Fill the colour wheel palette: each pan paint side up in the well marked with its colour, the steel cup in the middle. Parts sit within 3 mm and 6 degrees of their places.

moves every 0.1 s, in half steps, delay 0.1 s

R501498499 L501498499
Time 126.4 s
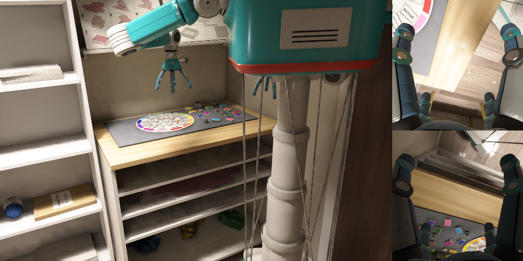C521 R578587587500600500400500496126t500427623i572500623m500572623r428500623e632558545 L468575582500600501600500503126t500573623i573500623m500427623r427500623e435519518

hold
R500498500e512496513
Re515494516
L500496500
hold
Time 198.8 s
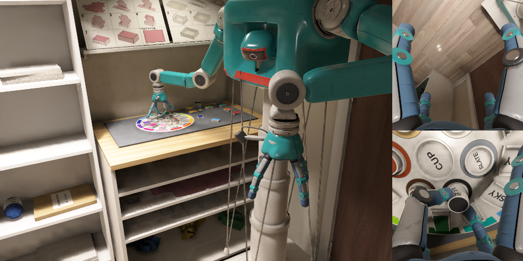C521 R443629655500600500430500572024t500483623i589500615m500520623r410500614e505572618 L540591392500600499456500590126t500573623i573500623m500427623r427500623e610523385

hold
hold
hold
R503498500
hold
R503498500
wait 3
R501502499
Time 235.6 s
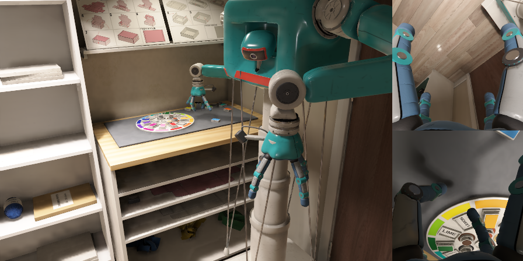C521 R499624661500600500426500433043t500472623i594500611m500528624r404500609e565566630 L540591392499600499456500590126t500573623i573500623m500427623r427500623e610524385

R611496574500502500500e557462502
R609502573500504500500e548466503
R605506572e537468503
R589518560e520480504
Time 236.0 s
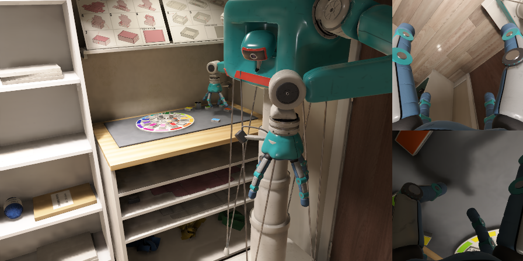C521 R523624677500600500424500435043t500472623i594500611m500528624r404500609e578558631 L540591392499600499456500590126t500573623i573500623m500427623r427500623e610524385

R571528547
R546528530501502499500
R521520516
R506510505
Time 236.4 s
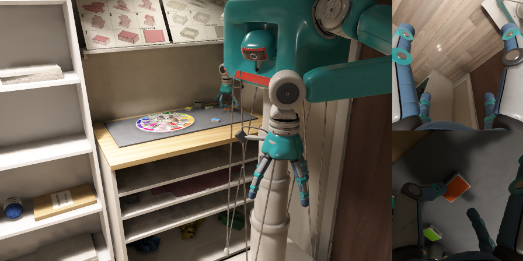C521 R539629687500600500424500435043t500472623i594500611m500528624r404500609e581555632 L540591392499600499456500590126t500573623i573500623m500427623r427500623e610523385

hold
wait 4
R499498499
hold
hold
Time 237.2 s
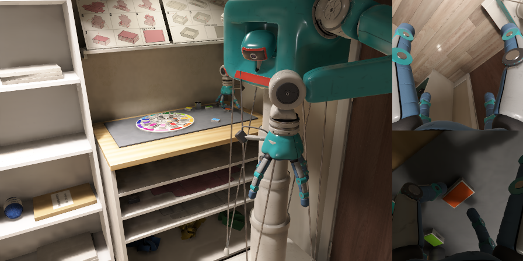C521 R540631688500600500423500436043t500472623i594500611m500528624r404500609e580556632 L540591392499600499456500590126t500573623i573500623m500427623r427500623e610523385

hold
R500504500t500504501i502500498m500494500
R500510500
R499516499t500505500m500494499
R500516500t500506500m500494500
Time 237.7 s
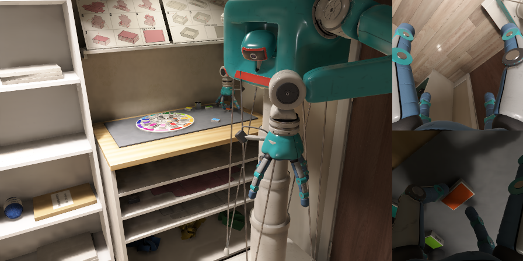C521 R540633688500600500423500436035t500476624i593500611m500524624r404500609e580556632 L540591392499600499456500590126t500573623i573500623m500427623r427500623e610523385

R500512500t500506500m500494500
R500506500t500505500m500495500
R499502501t500504500m500494500
Rt500503498i502500498m500495498r501500501
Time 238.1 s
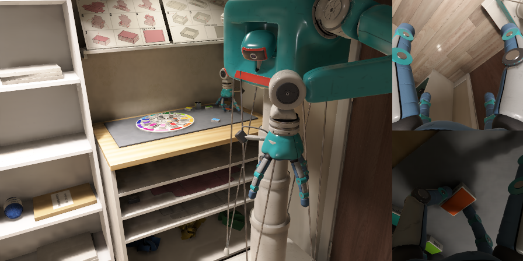C521 R540635688500600500423500436025t500481624i593500611m500519624r404500609e578557631 L540591392499600499456500590126t500573623i573500623m500427623r427500623e610523385

Ri501500499r503500503
R500498500r504500503
R499486499t500503499i501500499m500496498r502500502
R494468495
R481450483500496500500i501500499r502500502
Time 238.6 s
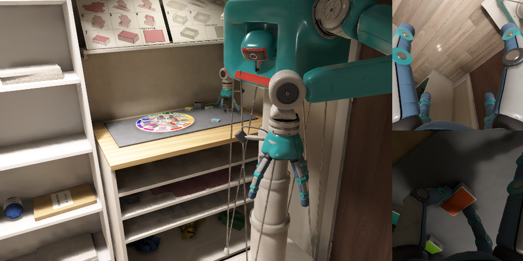C521 R539634688500600500423500436025t500481623i592500612m500519624r407500612e579557632 L540591393499600499456500590126t500573623i573500623m500427623r427500623e610523385

R463440467499494501500r501500501
R437450444499492501500e504504493
R416468429499488499500e488520489
R404484418499486499500
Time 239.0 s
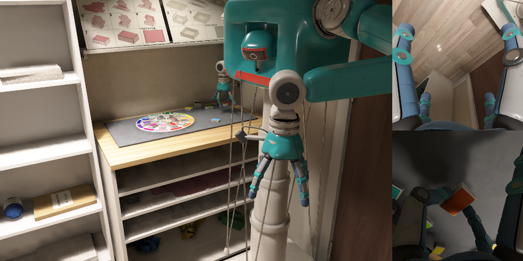C521 R531624680500600500426500433025t500481623i590500613m500519623r408500612e582555630 L540591392499600499456500590126t500573623i573500623m500427623r427500623e610523385

R400494414500486500500
R398500413500486500500
R400500414500486500500e443538495
R397498414499486501500e433540494
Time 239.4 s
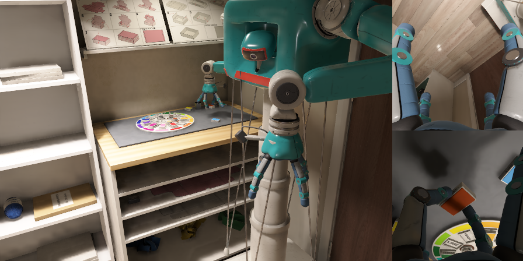C521 R510622662500600500434500425025t500481623i590500614m500519623r408500612e574562630 L540591392499600499456500590126t500573623i573500623m500427623r427500623e610524385

R397498411499486501500e426540496
R400502414500486500500e420536493
R404506418500486500500e416534490
R416518429497488500500e424528483
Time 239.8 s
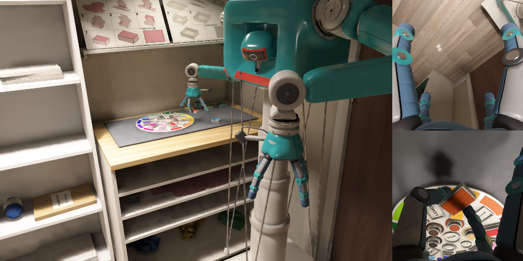C521 R487622642500600500442500418025t500481623i590500614m500519623r408500612e559570628 L540591392500600499456500590126t500573623i573500623m500427623r427500623e610524385

R433530443499490501500e439524481
R460528464500494500500
R482520481500496500500
R494508495
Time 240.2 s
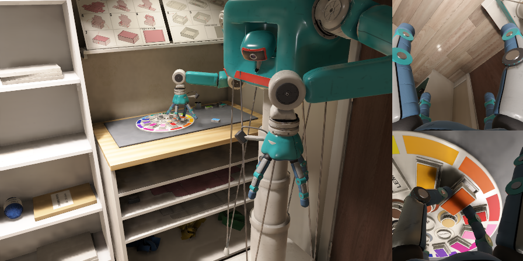C521 R473628630500600500448500414025t500481623i590500614m500519624r408500612e545575625 L540591392500600499456500590126t500573623i573500623m500427623r427500623e610524385

R499502499
hold
hold
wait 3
R503498503
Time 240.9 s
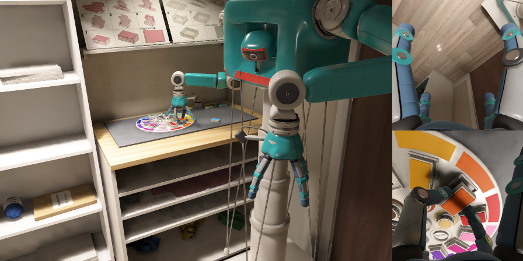C521 R472629629500600500449500414025t500481623i590500614m500519623r408500612e544576624 L540591392499600499456500590126t500573623i573500623m500427623r427500623e610524385

hold
hold
hold
R501500499500502500500
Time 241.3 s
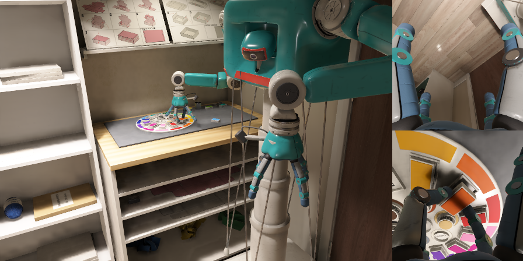C521 R472629629500600500449500414025t500481623i590500614m500519624r408500612e545576624 L540591392499600499456500590126t500573623i573500623m500427623r427500623e610524385

R504504498
R503508500
R501510501
R500508500
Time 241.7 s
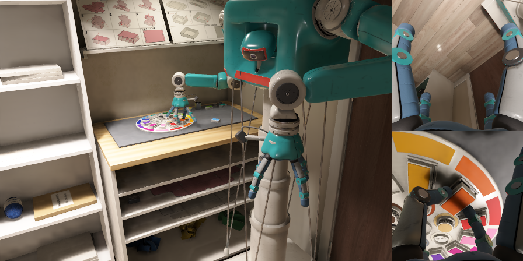C521 R473631629500600500448500414025t500481623i590500614m500519624r408500612e545576624 L540591392499600499456500590126t500573623i573500623m500427623r427500623e610524385

R500506500
hold
hold
hold
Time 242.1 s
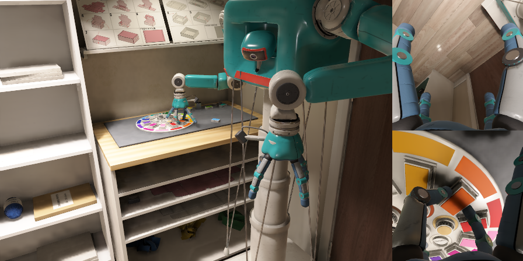C521 R473632629500600500448500414025t500481624i590500614m500519623r408500612e545576624 L540591392499600499456500590126t500573623i573500623m500427623r427500623e610524385

Rt500502499i501500499m500498499
R501498501t500500499i501500500m500500501
R501496501t500498500m500502500
R500494500t500497500i501500499m500503500
R500482500t500496500i500500501m500504499
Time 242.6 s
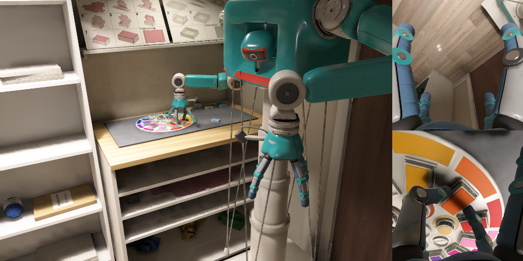C521 R473632629500600499448500414028t500479623i590500614m500520623r408500612e545576624 L540591392500600499456500590126t500573623i573500623m500427623r427500623e610524385

R501464501t500493500i501500499m500508500r499500499
R515444508500498500500i504500497r497500498
R531432517r497500497
R554424529500496500500i503500497r497500497
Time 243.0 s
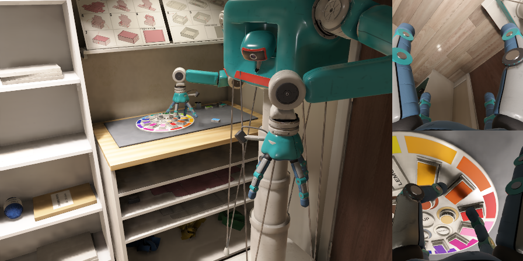C521 R475623630500600500449500414041t500472623i591500613m500527623r407500611e546575626 L540591392500600499456500590126t500573623i573500623m500427623r427500623e610524385

R575422539500492500500i504500497r497500498e572448551
R582424543500492500500e583422569
R579428541500492500500e577426552
R557440529500494500500i503500497
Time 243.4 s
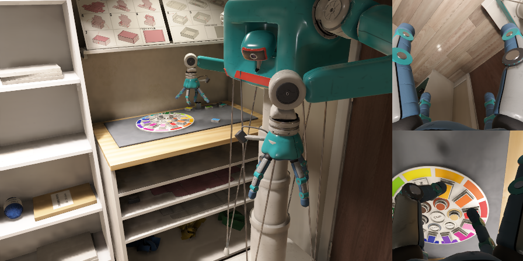C521 R491606639500600500453500412043t500472623i593500611m500528623r404500609e560563637 L540591392500600499456500590126t500573623i573500623m500427623r427500623e610523385

R534456516499496499500i503500497r499500499
R516476509i503500497r498500498
hold
hold
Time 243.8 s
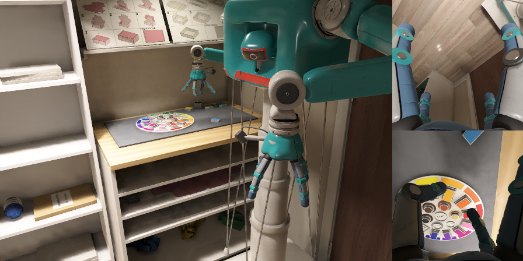C521 R497599642500600500456500410043t500472623i593500611m500528623r405500610e569556640 L540591392500600499456500590126t500573623i573500623m500427623r427500623e610524385

hold
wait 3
R497500500
hold
R500498500
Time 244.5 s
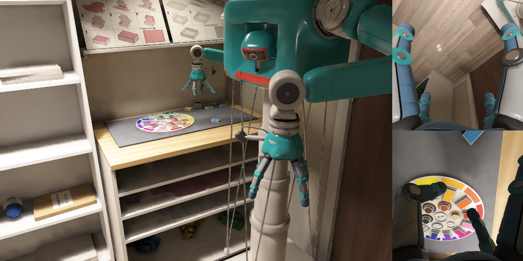C521 R497599642500600500456500410043t500472623i593500611m500528623r405500610e568556640 L540591392499600499456500590126t500573623i573500623m500427623r427500623e610524385

hold
hold
R500502500e502494507 L500502500
R500514500e504486522 L500514500e499510499
R500528500e505488534 L501530501e497522497
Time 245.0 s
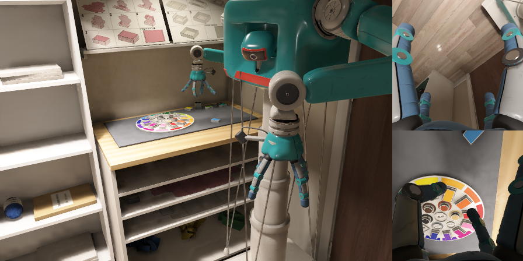C521 R497600642500600500456500410043t500472623i593500611m500528623r405500610e569556641 L540592392499600499456500590126t500573623i573500623m500427623r427500623e610524385

R500542500e504496535 L501542501e497534497
R500550500e500502530 L500550500e496542499
R500546500e500506524 L500544500e497540500
R500536500e498510520 L500536500e499534499
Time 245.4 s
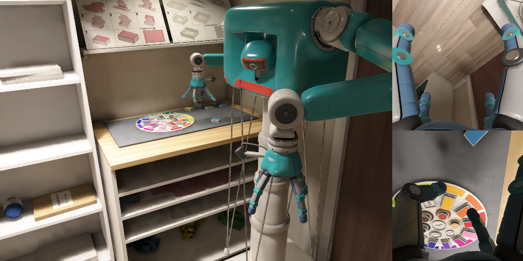C521 R497610642500600500456500410043t500472623i593500611m500528623r405500610e569554648 L540602392500600499456501590126t500573623i573500623m500427623r427500623e610531385

R500536500e497512519 L500536500e499536499
R500536500e497510519 L500536500e499536499
R500536500e494506522 L500536500e499534499
R500528500e493500523 L501528499e500530497
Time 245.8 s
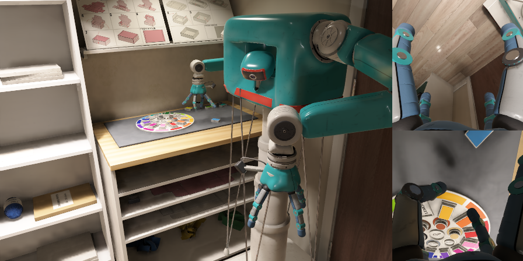C521 R497618642500600500456500410043t500472623i593500611m500528623r405500610e568557652 L540611392499600499456500590126t500573623i573500623m500427623r427500623e609538385

R500512500e491488522 L503512500
Re495482514
L500498500
R500500500
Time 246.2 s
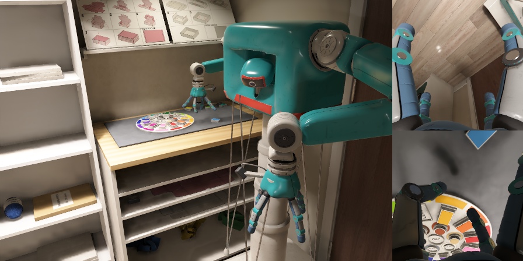C521 R497621642500600500455500410043t500472623i593500611m500528623r405500610e567555657 L540613392499600499456500590126t500573623i573500623m500427623r427500623e610542384

hold
hold
R506498511e514510491
R518498524e529518480
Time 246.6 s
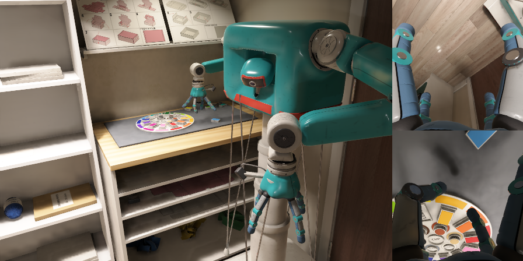C521 R497621642500600500456500410043t500472623i593500611m500528623r405500610e567554657 L540614392499600499456500590126t500573623i573500623m500427623r427500623e610542384

R537498543501500501500e547526465
R554498556e562534448
R564504533e565540435
R568512496e561542425
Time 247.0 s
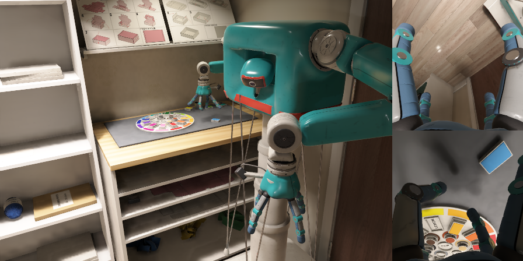C521 R506621652500600500455500411043t500472623i593500611m500528623r405500610e576560649 L540614392499600499456500590126t500573623i573500623m500427623r427500623e610543384

R559528461e551556412
R546540439e538560406
R526538446e523540432
R514526469e511516467
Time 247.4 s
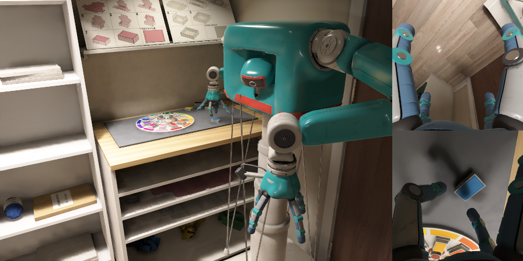C521 R518628643500600500455500410043t500472623i593500611m500528623r405500610e588571631 L540614392499600499456500590126t500573623i573500623m500427623r427500623e610543384

R506514487e503506487
hold
hold
hold
R500504500t500506500i503500497m500495500
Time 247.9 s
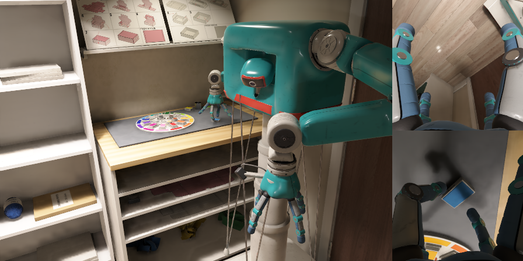C521 R519631640500600500456500410043t500472623i593500611m500528623r405500610e590573626 L540614392499600499456500590126t500573623i573500623m500427623r427500623e610543384

R500510500501498499500
R500514500t500506500m500494500
R500516500500500500500t500506500m500494500
R500512500t500506500i503500497m500494500
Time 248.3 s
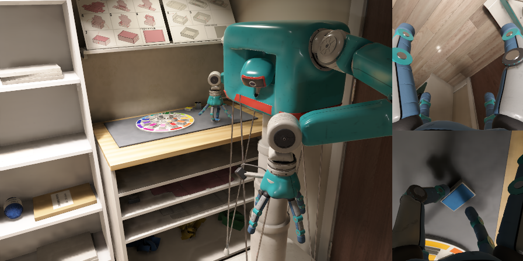C521 R519633640500600501456501410033t500477623i593500611m500524623r405500610e589574626 L540614392499600499456500590126t500573623i573500623m500427623r427500623e610543384

R501506501t500506500m500494500
Rt500501499m500498499
Rt500502499i502500498m500495498r499500499
Ri501500499r501500500
R500498500t500503499i501500499m500496498r501500501
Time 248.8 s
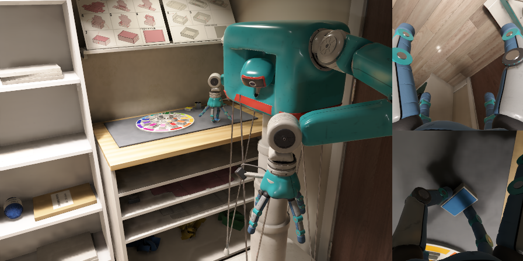C521 R519635640500600500456500410025t500482623i593500612m500520624r406500610e589574625 L540614392499600499456500590126t500573623i573500623m500427623r427500623e610543384

R500486500i501500499
R495470503
R478454518
R458446535
